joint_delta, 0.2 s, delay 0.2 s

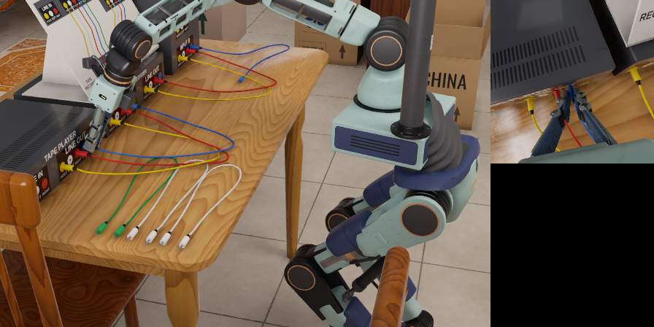R joints -13 65 66 74 -84 68 75, 564 460 811, 42 8 -90, 19 -98 0, 11. Torso joints 213. Base. Camera -495 1633 1571, 43 -77 -47, -88 -48 -1

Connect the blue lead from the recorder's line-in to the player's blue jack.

R500506512499490516505515 B500500500
